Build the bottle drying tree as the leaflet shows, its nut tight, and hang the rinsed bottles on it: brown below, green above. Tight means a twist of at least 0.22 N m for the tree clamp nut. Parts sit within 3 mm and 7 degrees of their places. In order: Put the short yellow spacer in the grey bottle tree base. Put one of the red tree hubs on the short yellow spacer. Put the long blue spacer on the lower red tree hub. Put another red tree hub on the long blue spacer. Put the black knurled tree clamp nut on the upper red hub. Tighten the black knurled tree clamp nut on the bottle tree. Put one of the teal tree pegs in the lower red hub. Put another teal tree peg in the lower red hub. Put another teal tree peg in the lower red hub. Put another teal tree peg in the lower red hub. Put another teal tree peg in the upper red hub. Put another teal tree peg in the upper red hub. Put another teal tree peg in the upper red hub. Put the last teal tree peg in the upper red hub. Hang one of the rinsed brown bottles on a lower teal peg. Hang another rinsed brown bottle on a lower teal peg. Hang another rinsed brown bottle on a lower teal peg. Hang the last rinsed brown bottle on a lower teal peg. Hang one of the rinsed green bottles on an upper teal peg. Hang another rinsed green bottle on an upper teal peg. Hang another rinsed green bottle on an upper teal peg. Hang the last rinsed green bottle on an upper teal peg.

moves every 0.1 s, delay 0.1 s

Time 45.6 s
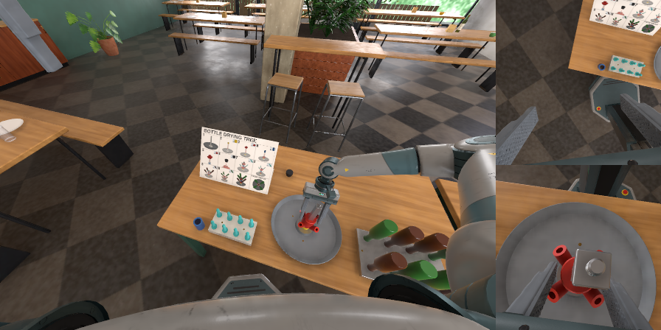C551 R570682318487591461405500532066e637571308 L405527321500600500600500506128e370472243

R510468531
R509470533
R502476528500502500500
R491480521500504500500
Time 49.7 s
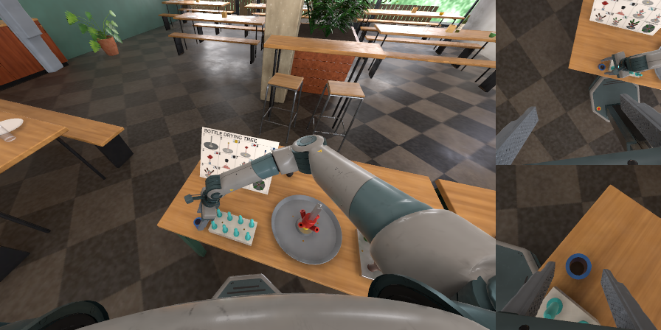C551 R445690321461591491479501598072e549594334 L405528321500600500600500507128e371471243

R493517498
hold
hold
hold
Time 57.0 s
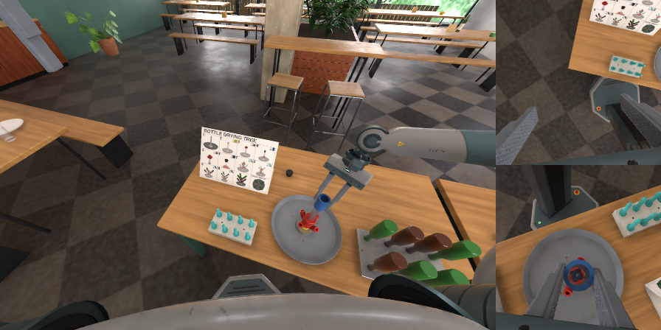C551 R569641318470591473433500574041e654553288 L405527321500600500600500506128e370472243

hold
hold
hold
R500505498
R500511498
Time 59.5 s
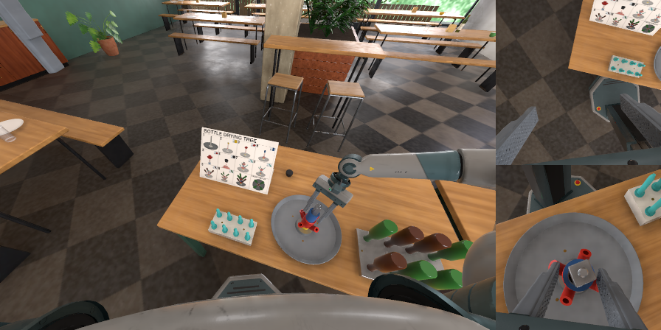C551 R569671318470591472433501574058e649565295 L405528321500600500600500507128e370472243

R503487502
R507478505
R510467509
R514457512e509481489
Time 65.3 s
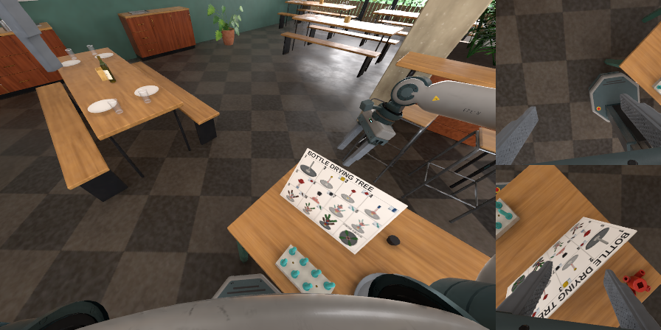C551 R594619359475597503518502598080e655544284 L405527321500600500600500507128e370472243

R521520540504534500500e494501511
R521525540504533500500e494503511
R521530540505533501500
R521535540505533502500
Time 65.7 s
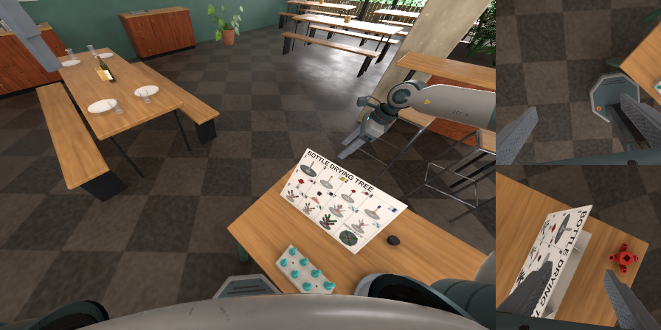C551 R601625372479597514553499585080e654545287 L405527321500600500600500507128e370471243

R520541541506534503500
R520546542506533504500
R519550542506532504500
R518554542506530504500
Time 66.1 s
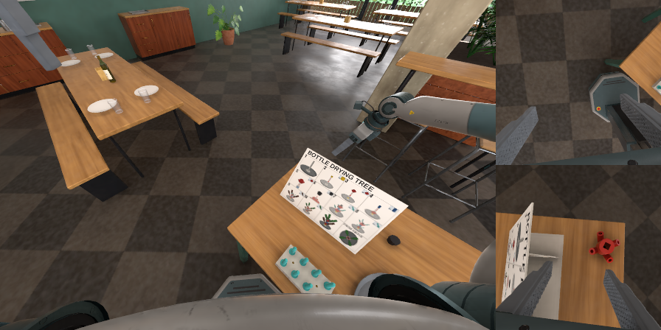C551 R608637385483595526580498560080e651549292 L405527321500600500600500507128e370471243

R516558541506527503500
R513560540506524503500e473530534
R510561538505520502500e469532534
R507561535504516502500e465536535
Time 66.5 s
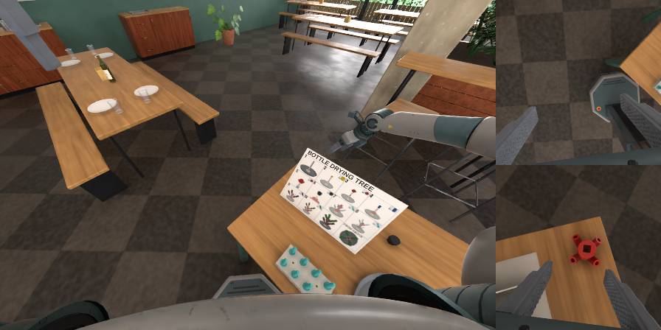C551 R614656399489593535595499532080e645557301 L405527321500600500600500506128e370471243

R503557530503511501500
R501550525502507500500
R499538518
R499526511
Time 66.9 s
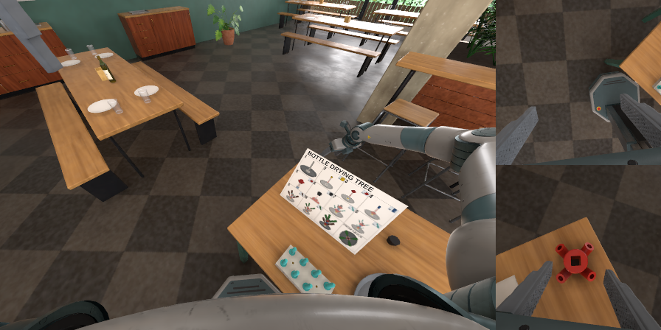C551 R616675409493592539598501517080e635569311 L405528321500600500600500506128e370472243

R499514505
R499506501501500500500
hold
hold
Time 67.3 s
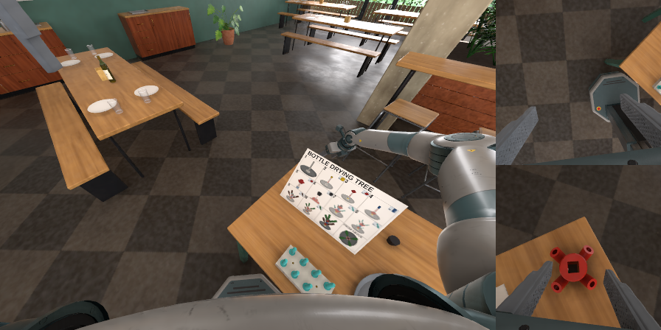C551 R616682412493592539599500516080e630574314 L405528321500600500600500506128e370472243

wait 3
R499498499
hold
R499497499
hold
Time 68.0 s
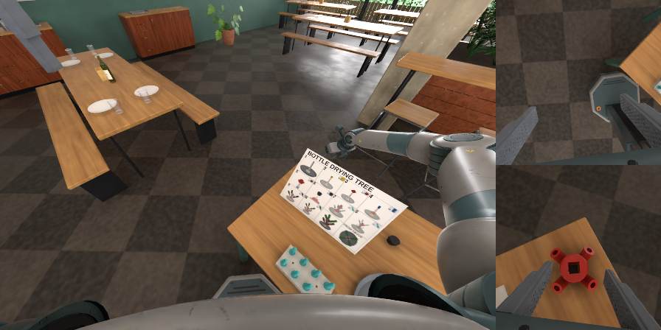C551 R615682413493591540599500516080e630574314 L405528321500600500600500507128e370472243

hold
hold
R500499497500497500500
R499499496500494500500
R499499494501488500500
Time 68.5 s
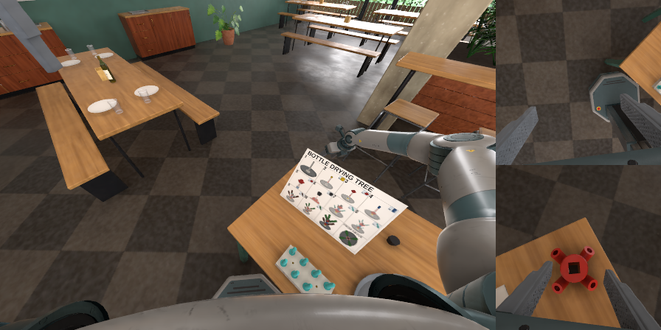C551 R615682413493591540599500517080e630574314 L405528321500600500600500506128e370472243

R499499493501485500500
R499500492501485500500
R499500493500488500500
hold
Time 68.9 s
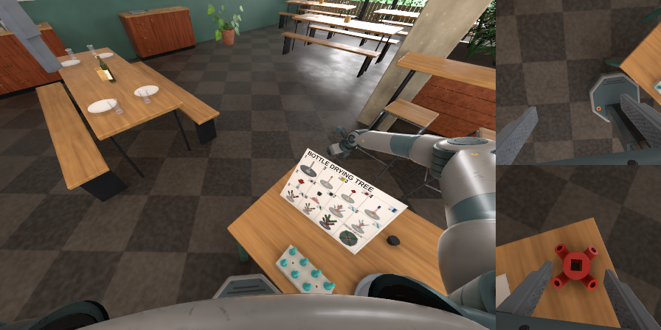C551 R615682411488591539595500530080e632576312 L405528321500600500600500506128e370472243

hold
hold
hold
hold
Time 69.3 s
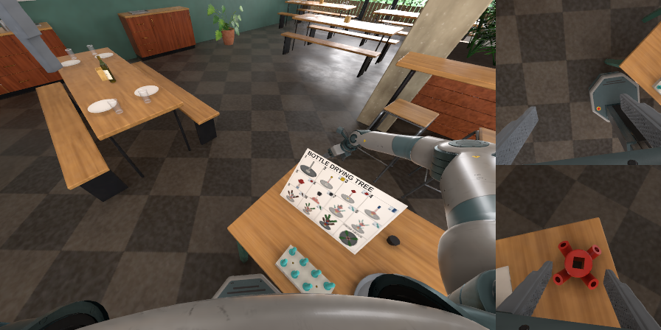C551 R615682410485591538593500536080e632577311 L405528321500600500600500507128e370472243

R499502500
R498507502
R496516507
R495524510
R495529512
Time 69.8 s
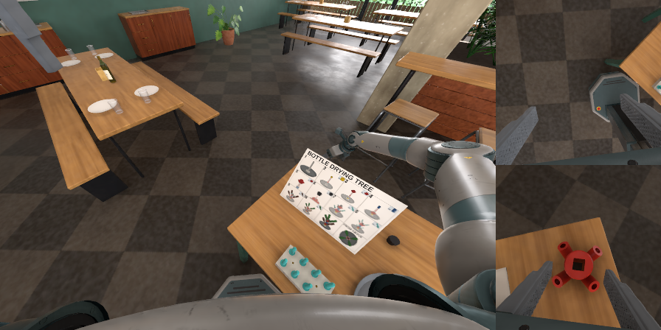C551 R614685412485591538593500536080e630579312 L405528321500600500600500506128e370472243

R495529511
R496523508
R497516505
R498509502
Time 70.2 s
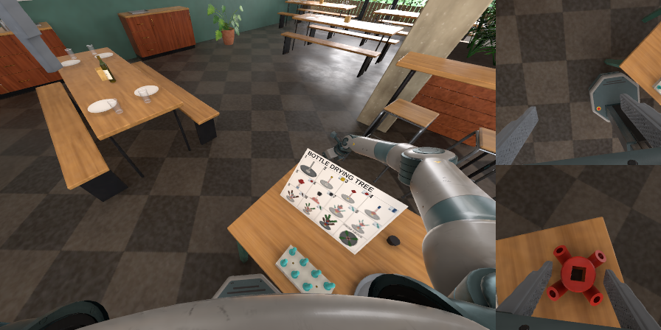C551 R613694415485591537593501536080e621588316 L405528321500600500600500506128e370472243

hold
hold
hold
hold
R500498499500500500460
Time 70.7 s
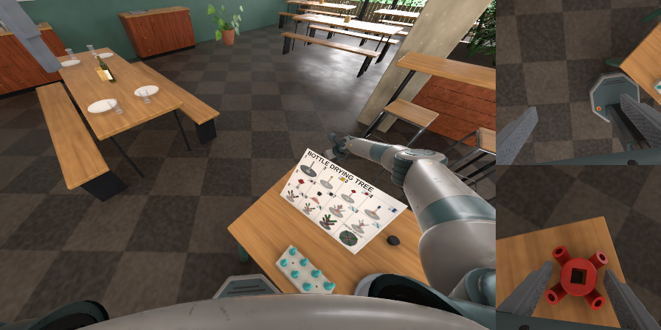C551 R613696416485591538593500536080e619590317 L405528321500600500600500506128e370472243

R499498499500500500460
R499498498500500500466
R499498498
hold
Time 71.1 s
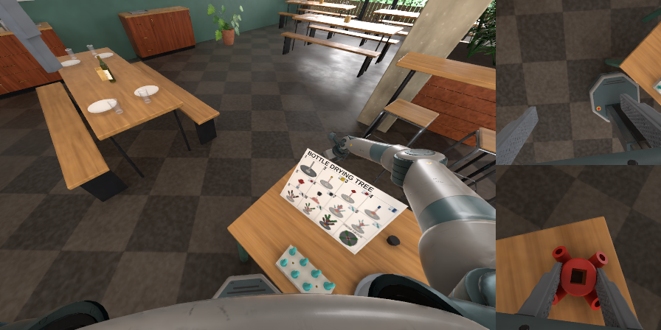C551 R612696416485591538593500536051e618590317 L405528321500600500600500506128e370472243

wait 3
R500497499
hold
hold
R500491498
R500483498
R500467498
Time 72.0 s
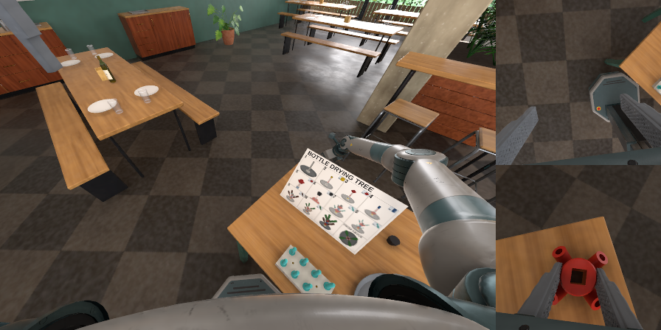C551 R612696416485591538593500536051e619590317 L405528321500600500600500506128e370472243

R499453498
R500439499
R499431498500499500500
R499426497e524452494
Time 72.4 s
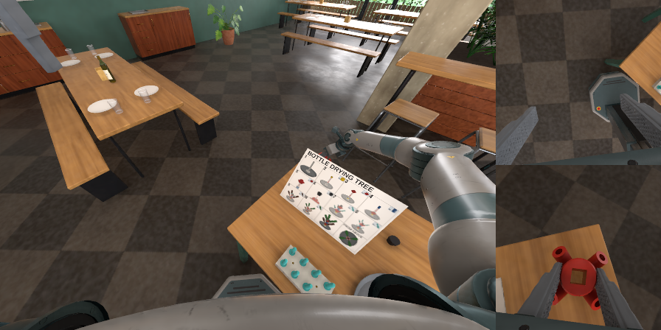C551 R613684416485591538593500536051e626580315 L405528321500600500600500506128e370472243

R498425495
R495426488499497500500
R492429480499494500500
R488432470499491500500
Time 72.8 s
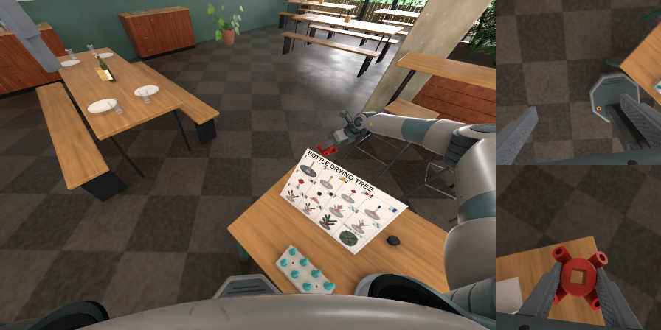C551 R612660415485591538593500537051e635564312 L405527321500600500600500507128e370472243

R485436462499488500500
R483439456498486500500
R481443452498485499500
R479447448498484499500e522477469
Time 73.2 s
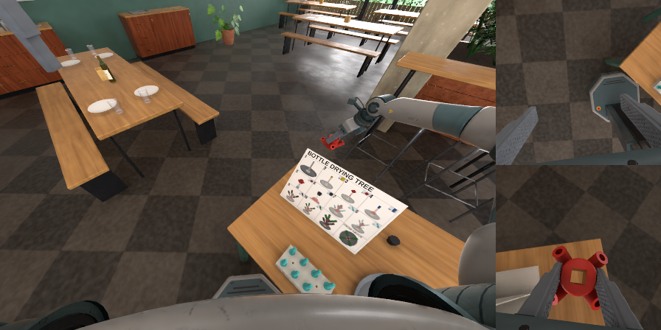C551 R608640405482592536588499547051e644553302 L405527321500600500600500506128e370472243

R477451445498483499500e521480468
R476457441498481500500e520484467
R474463437498480500500
R473471433498479500500
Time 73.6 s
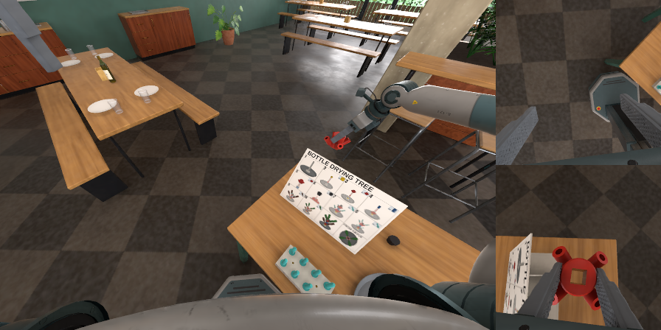C551 R602624389477592531579499562051e652547291 L405527321500600500600500507128e370472243

R472477431499478501500
R472485429499477501500
R471490428499477501500
R471497427499477501500
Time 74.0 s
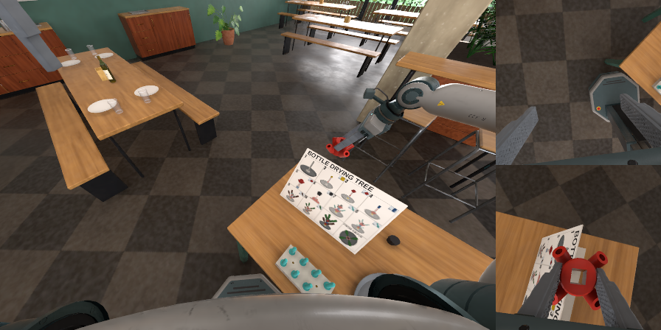C551 R593616368471593524562499578051e658546279 L405527321500600500600500507128e370472243

R471501427500477502500
R471507427500477502500
R472510429500478502500
R475511436500480502500
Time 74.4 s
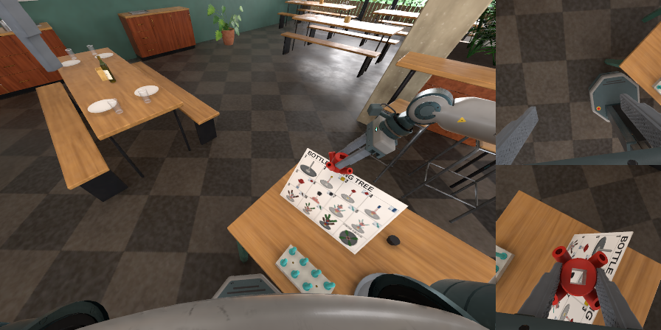C551 R584616345465592517541499591051e662548269 L405527321500600500600500507128e370472244

R478511445499483502500
R483508458499487502500
R488506471499490501500
R493503483
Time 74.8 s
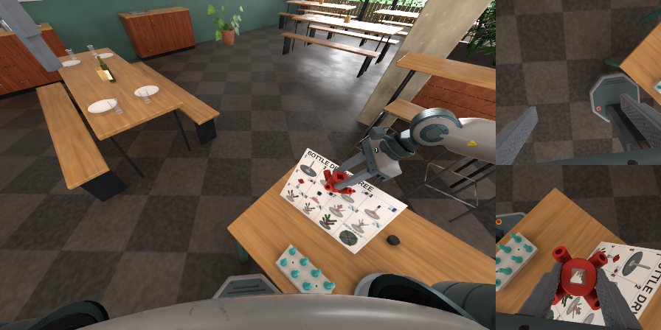C551 R577620328461592510523500597051e664551262 L405527321500600500600500507128e370472244

hold
hold
hold
hold
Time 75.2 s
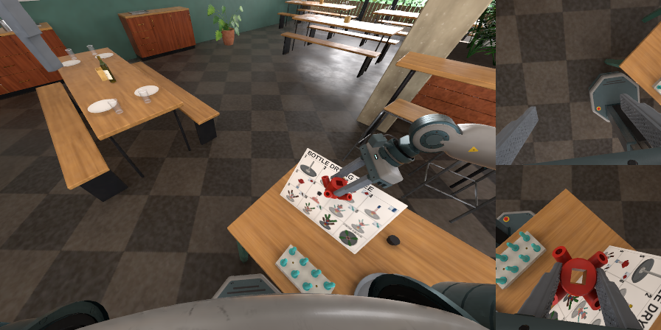C551 R575621323460591507518500598051e664551261 L405527321500600500600500507128e370472244

hold
hold
R500500499
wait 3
R499499499
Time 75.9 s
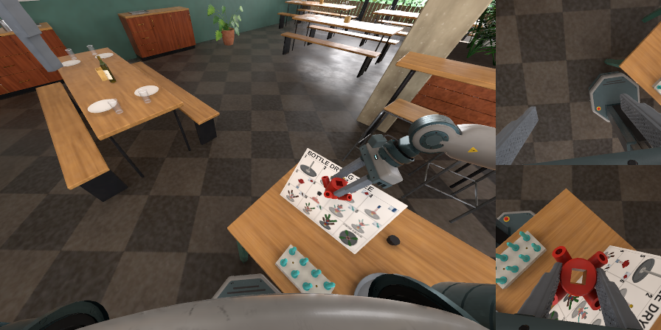C551 R575621324460591507518500598051e664551261 L405527321500600500600500507128e370472244

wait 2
B499499497
B495496488
B490492475
R502499497501500501500 B485488462
B480485450
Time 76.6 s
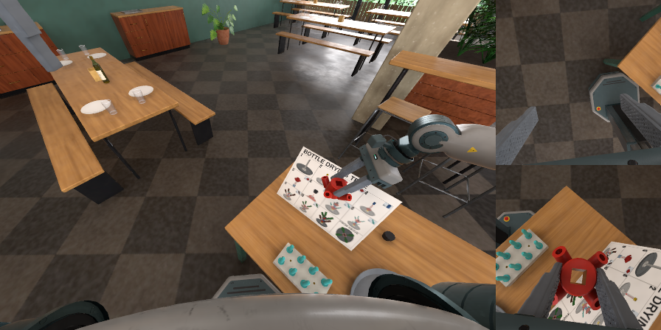C551 R576621323461592507518500598051e665551260 L405528321501600500600499506128e371472243

B476482440
B473480432
B471478426
B469478423
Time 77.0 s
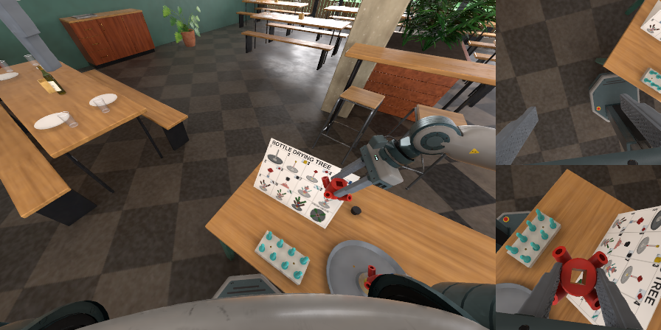C551 R575621323460591507518500598051e664551260 L405527321500600500600500506128e370472243

B469478423
B470478425
B472479429
B474481435
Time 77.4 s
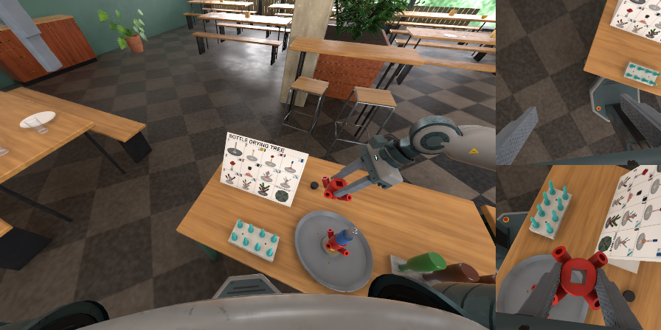C551 R575621323460591508518500598051e664551260 L405527321500600500600500507128e370471243

B478484444
B483487455
B488490468
B493494481
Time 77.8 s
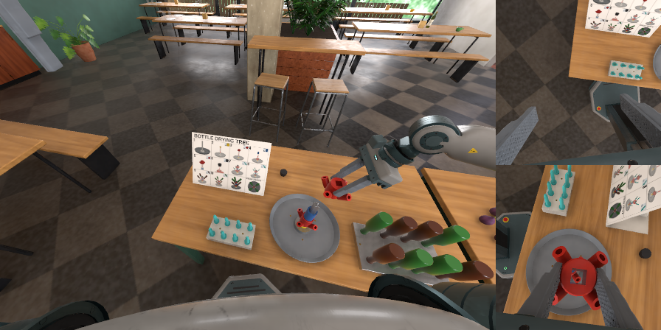C551 R575621324459591508518500598051e663551261 L404527321500600500600500507128e369472245

hold
hold
hold
hold
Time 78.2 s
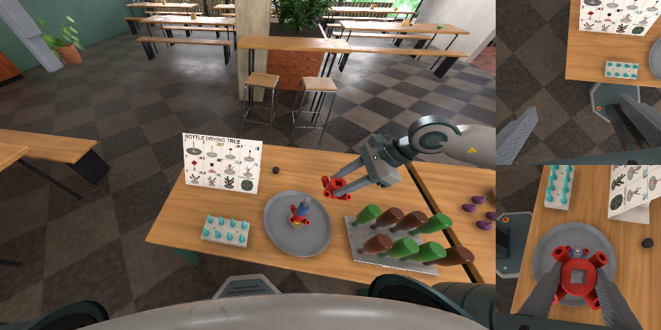C551 R575621324460591508518500598051e664551261 L404527321500600500600500507128e370472244

hold
R501504498
R500512500
R500523502
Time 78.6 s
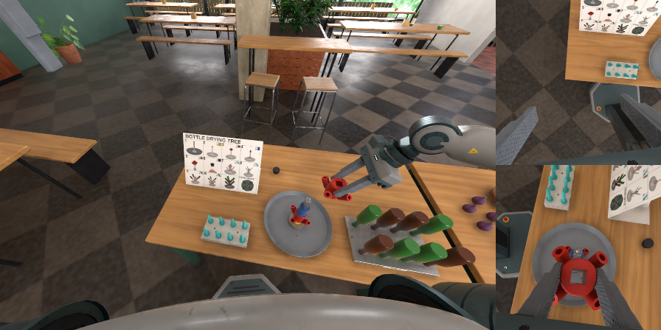C551 R575622323460591508518500598051e664551261 L405527321500600500600500506128e370471244

R499530503
R500529502
R500522500
R501512499
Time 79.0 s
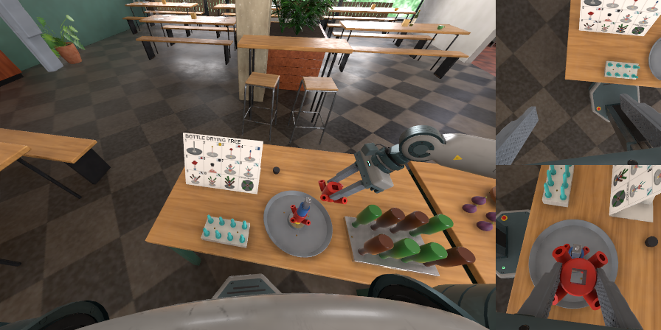C551 R575630324460591507518500598051e664553263 L405527321500600500600500507128e370471244

R500505499
hold
hold
hold
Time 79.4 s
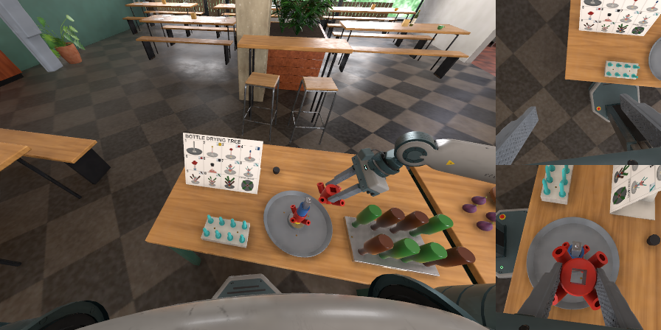C551 R575633325460591508518500598051e664554263 L405527321500600500600500506128e370472244

R493499499 L499500499
R486499499
R473499500
R463500501500500499500
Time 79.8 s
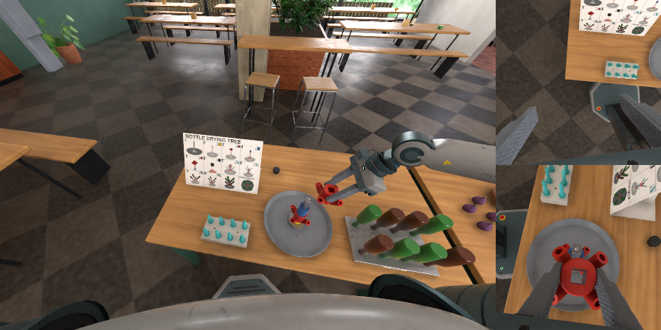C551 R573634325460591507518500598051e663554265 L405527321500600500600500506128e370472244

R460502502
R465504501e485500538
R477508501e489501526
R488511499e493503515
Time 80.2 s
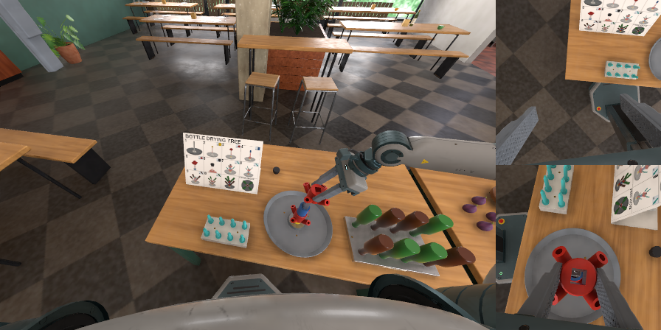C551 R562635326461592507518500598051e659554276 L405528321500600500600500506128e370472244

R496512498e497504507
R499512498e498505504
R500510499e499503503
R500509499e499502503
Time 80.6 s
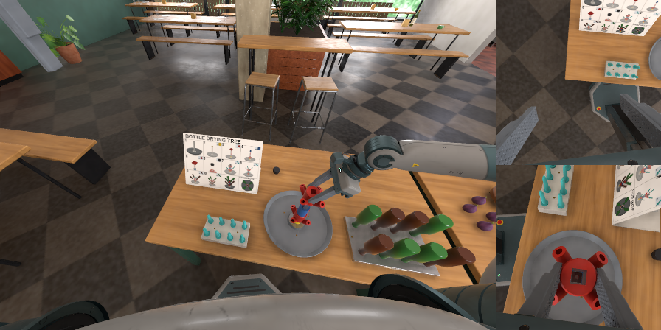C551 R560639326460592507518500598051e658555280 L405527321500600500600500506128e370472244

hold
R499502499
hold
hold
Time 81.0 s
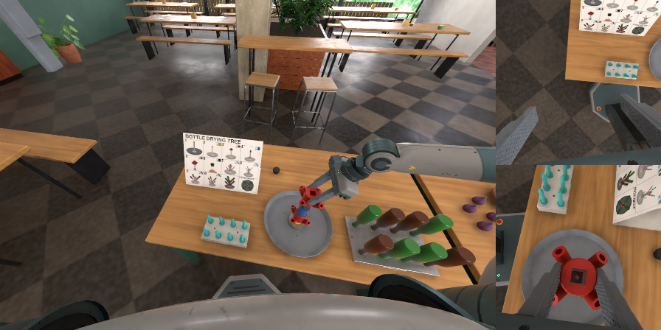C551 R560641326461592507518500598051e658556280 L405527321500600500600500507128e370472244

R499504499
R499511499
R499521499
R500527499
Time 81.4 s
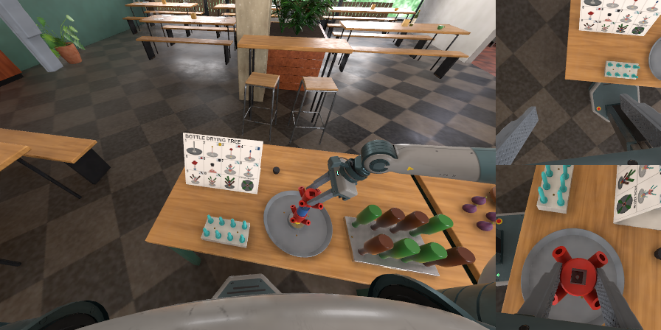C551 R560643326461592507518500598051e657556281 L405527321500600500600500506128e370472244

R499527499
R499523499
R499517499
R499512499
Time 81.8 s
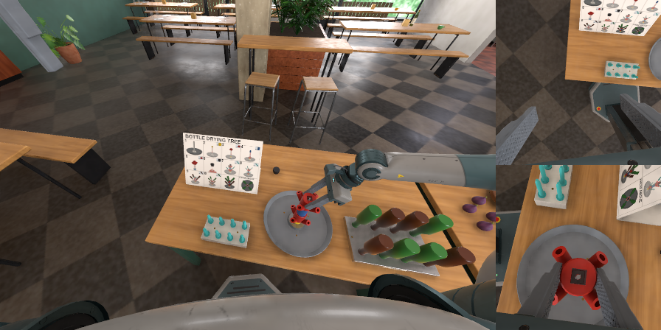C551 R560652326460592507518500598051e656559283 L405527321500600500600500507128e370472244

R499507499
hold
hold
hold
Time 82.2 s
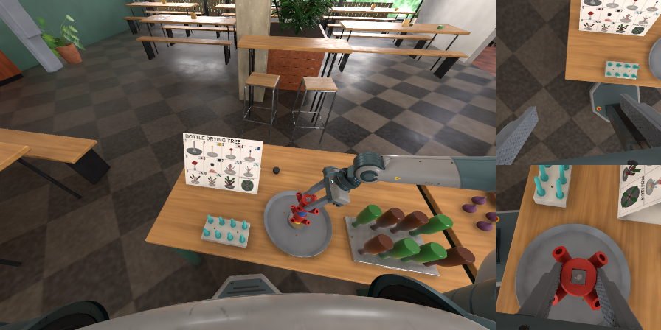C551 R560654326460592507518500598051e656561283 L405527321500600500600500506128e370472244

R500502499500500500515
R500501499
R500499499
hold
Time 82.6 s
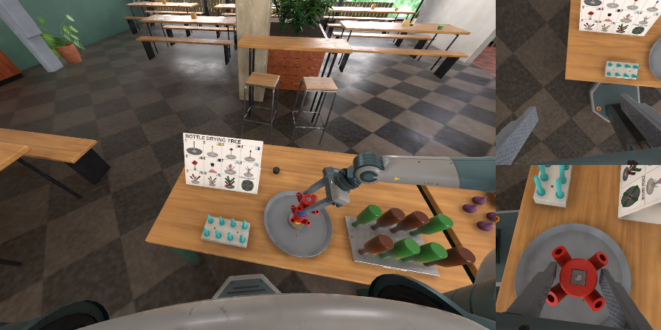C551 R560654326460592507518500598066e656561283 L405527321500600500600500507128e370472244

R500493498
R500488499
R499476499
R499465499
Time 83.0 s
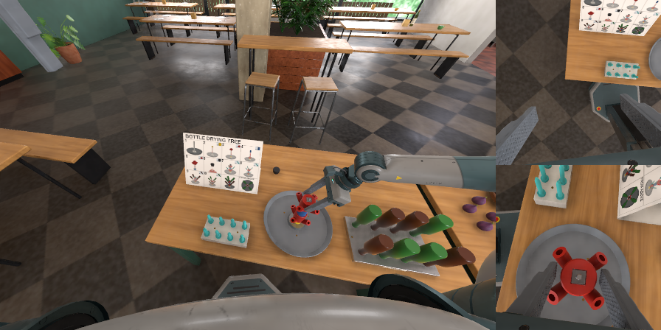C551 R560652326460591507518500598066e656560283 L405527321500600500600500506128e370472244

R499459499e505482494
R500459499
R500466498
R500476498
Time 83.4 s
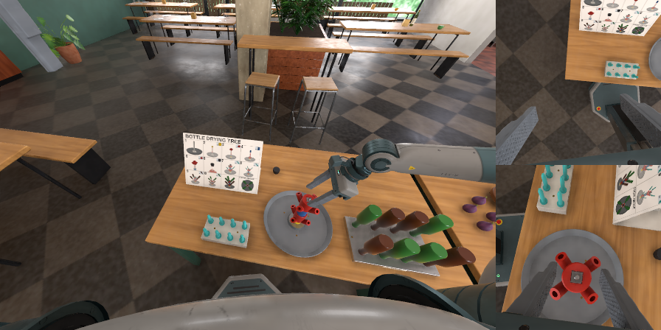C551 R560640326460592507518500598066e658556280 L405527321500600500600500507128e370472244

R499486499
hold
hold
hold
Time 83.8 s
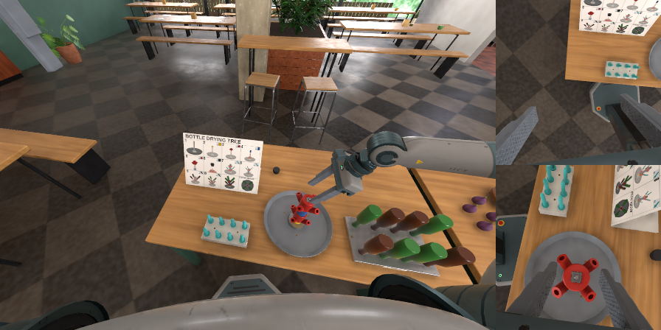C551 R560635326460592507518500598066e658554280 L405527321500600500600500507128e370472244

hold
B501501498
B505507489
B514518472
B522528456
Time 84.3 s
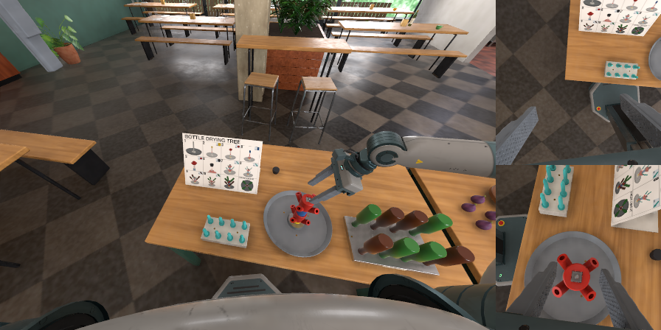C551 R559635326460591507518500598066e657554280 L405527321500600500600500507128e370472244

B527533447
B526533449
B520526460
B511514478
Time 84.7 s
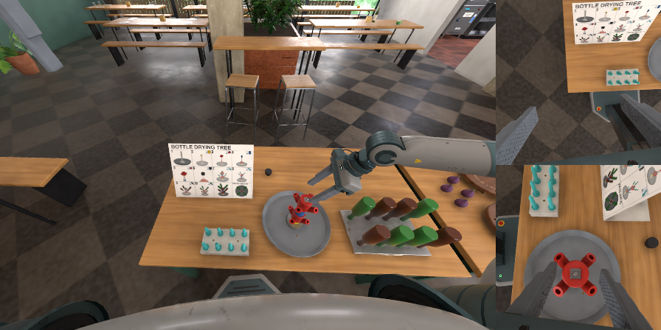C551 R560635326461592507518500598066e658554280 L404528322500600500600500507128e371472244

hold
hold
hold
hold
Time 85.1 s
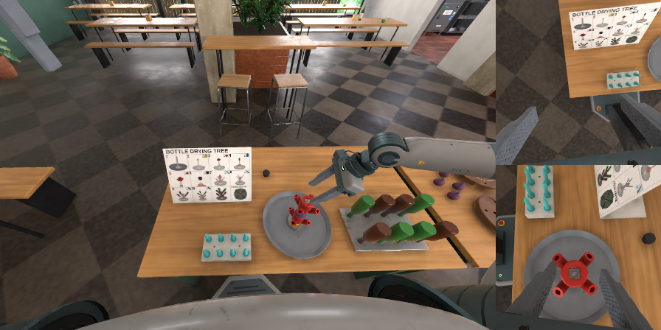C551 R560635325460591507518500598066e659554278 L405527320500600500600500506128e371471243

hold
hold
hold
hold
